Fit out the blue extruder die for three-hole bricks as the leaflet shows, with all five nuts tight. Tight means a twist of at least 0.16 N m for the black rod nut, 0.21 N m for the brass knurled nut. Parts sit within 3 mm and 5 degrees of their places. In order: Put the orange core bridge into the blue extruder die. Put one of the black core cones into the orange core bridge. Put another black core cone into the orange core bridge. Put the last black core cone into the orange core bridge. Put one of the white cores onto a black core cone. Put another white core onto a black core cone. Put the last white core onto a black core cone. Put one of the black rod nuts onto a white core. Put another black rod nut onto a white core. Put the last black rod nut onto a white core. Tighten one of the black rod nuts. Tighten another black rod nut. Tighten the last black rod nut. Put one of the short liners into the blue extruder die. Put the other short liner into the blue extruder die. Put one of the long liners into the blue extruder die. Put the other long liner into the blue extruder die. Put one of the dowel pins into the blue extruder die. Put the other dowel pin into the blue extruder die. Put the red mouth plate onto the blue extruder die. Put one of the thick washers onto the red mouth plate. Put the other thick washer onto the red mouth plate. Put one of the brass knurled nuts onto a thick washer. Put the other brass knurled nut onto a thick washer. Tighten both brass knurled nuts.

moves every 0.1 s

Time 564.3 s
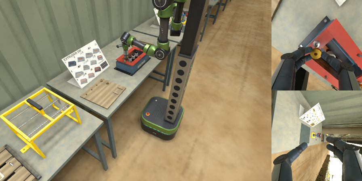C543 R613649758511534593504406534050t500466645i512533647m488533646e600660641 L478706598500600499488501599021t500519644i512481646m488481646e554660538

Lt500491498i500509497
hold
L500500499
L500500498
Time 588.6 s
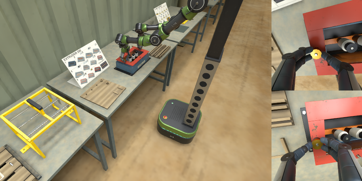C543 R517715662494600493444491417019t500481645i512517646m488518646e594639637 L476715598492600494575510566020t500519644i512482646m488482646e544638555

R502499498500571499500 L502499499500570499500
R502499498499571499500 L502498499500570499500
R502498498499571499500 L502498499500571499500
R502498498499571500500 L502499499499571500500
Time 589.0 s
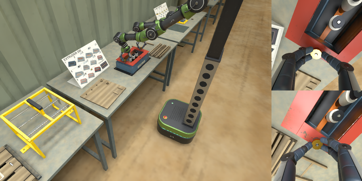C543 R517715661491600500401491494019t500481645i512517646m488518646e585630641 L476715597491600503598509480020t500519644i512483646m488481646e537629561

R501499498499571500500 L501499499499571500500
R501499498499571500500 L501499499499571500500
R501499498499572500500 L501498499499571500500
R500499499499572500500 L501499499499571501500
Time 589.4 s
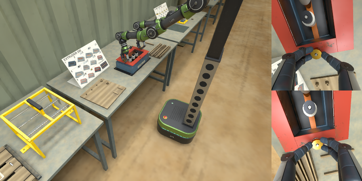C543 R517715661494600508428490569019t500481645i512517646m488518646e586630645 L476715597496600509552509415020t500519644i512483646m488481646e539629565

R500499499498572501500 L501499500499572501500
R500499499499571501500 L501499500499572502500
R500499500499571501500 L501499500499572502500
R500499500499571501500 L500499500499572502500
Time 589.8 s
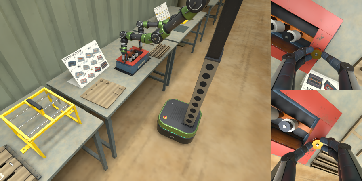C543 R516715661502599510502490599019t500481645i512517646m488518646e595638646 L475715597504599509473510404020t500520644i512483646m488482646e548638563

R500499500499572502500 L500499501499571502500
R500499500500572502500 L501499501500571502500
R501499501500572502500 L501499501500571502500
R501499501500571502500 L501499501501572502500
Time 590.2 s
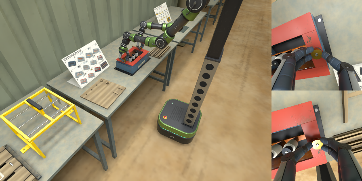C543 R516715661508599506575490566019t500481645i512517646m488518646e606646642 L475715597510599504411510455020t500520644i512484646m488482645e557646557

R501499501500570502500 L501499501501570502500
R501499501500563502500 L501499501501563502500
R501499501500553502500 L501498501501553502500
R501499500501534502500 L501498501501535502500
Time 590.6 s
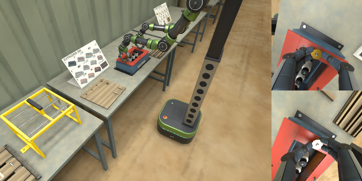C543 R516715661509600500600491503019t500481645i512517646m488518646e612650639 L475715597510599497403510523020t500520644i512484646m488482645e562650552

R502499500501518501500
hold
hold
hold
hold
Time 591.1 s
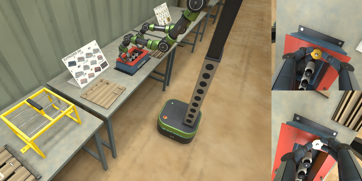C543 R516715661509600500599491493019t500481645i512517646m488518646e612651638 L475715597509600496406509532020t500520644i512484646m488482645e562650551

R502499500500498500500t500507498i500495499m500496499 L501498500501498501500t500494498i500504498m500504499
R502499499500495500500t500501500i500499500m500499500 L501499500501495500500t500501500i500501500m500501500
R502499499500484500500t500498500i500501500m500502500 L501499500500484500500t500502500i500499500m500499500
R502499499500471500500t500497500i500503500m500503500 L501499500500471500500t500502500i500498500m500498500
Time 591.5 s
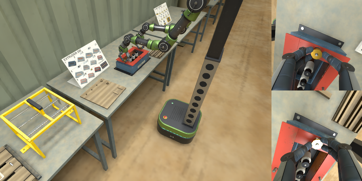C543 R516715661509600500600491496021t500480646i512518647m488519646e612650638 L475715597509600498405509529022t500522644i512483646m488482646e562650551

R502499499500454500500t500498500i500504500m500504500 L501499499500454500500
R501499499499441500500 L501499499500441500500
R501499499499433500500t500500499m500501500 L501499499499433501500
R501499499499430501500m500499500 L501499499499430501500
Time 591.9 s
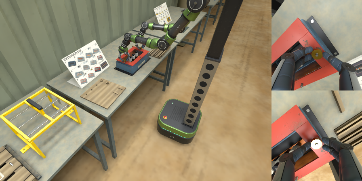C543 R517715661508599506582490556028t500477646i512522647m488522646e609648641 L475716597510599504406510466026t500524645i512481646m488480646e560648555

R501498499499429501500 L501498499499429501500
R501498499499429500500 L501498498499429501500t500499500
R502498499499429500500 L501498498499429500500
R502498499499429500500 L502498499499429500500
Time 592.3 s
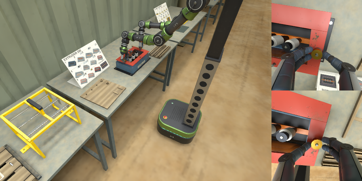C543 R517715661501600510514490598028t500477645i512522647m488521646e599642645 L475716597503600509461510408026t500524645i512481646m488480646e552641561

R502498499499428500500m500501500 L502498499499428500500
R502498499499428499500t500499500 L503498499499428500500
R503498499500429499500i500501500 L503498499499429499500
R503498499500429499500 L503498499500429499500
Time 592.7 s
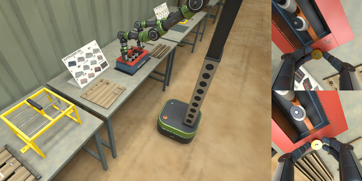C543 R516716661493600507437490577029t500476645i512522647m488522646e589632646 L475716597496600508542509410026t500523645i512481646m488480646e541632565

R503498500500429499500 L503497499500429499500
R503498500500429499500m500501501 L503497499500429499500
R503498500500429499500 L503497500500429499500t500499499
R503498500501429499500m500501500 L503498500500429500500
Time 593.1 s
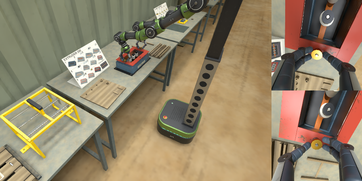C543 R517716661490600500401490505030t500476645i512523647m488523647e584629643 L475715598491600503595509470026t500523645i512481646m488480646e536627563

R502498501501428500500 L503499500500429500500
R502499500501428500500 L503499500501428500500
R502498501501428500500 L502498500501428500500
R502499501501429500500 L502498500501428500500t500500501
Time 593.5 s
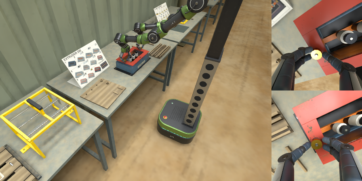C543 R517715661493600493422490438030t500476645i512523647m488523646e591636638 L475716598491600496591510541025t500523644i512481646m488480646e542636557

R501499501501429500500 L502498501501429500500t500498501
R501499501501429500500 L502499501501429500500t500499501i500497500m500499500
R501499500501428501500 L501499500501429500500t500499500
R501499500501429501500 L501499500501429501500
